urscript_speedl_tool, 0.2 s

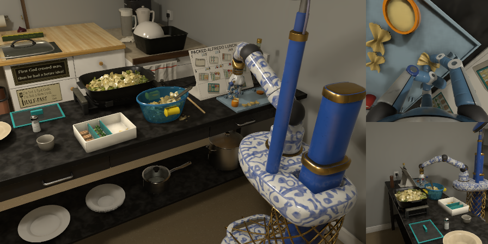R 329 836 1772, 0 100 -1, -52 1 85, 24, tips 0 29 102, 14 7 147, -14 7 147. Base. Camera 1690, 1 50 87, 100 -2 0

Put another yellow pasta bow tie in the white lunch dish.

speedl(in_tool([0.001, -0.005, -0.083, 0.00, 0.00, 0.00]), a=5)
rq_move(238)
set_thumb([0.000, 0.000, 0.000])
set_index([0.006, 0.009, 0.004])
set_middle([0.003, 0.009, 0.000])
set_base([0.000, 0.000, 0.00])
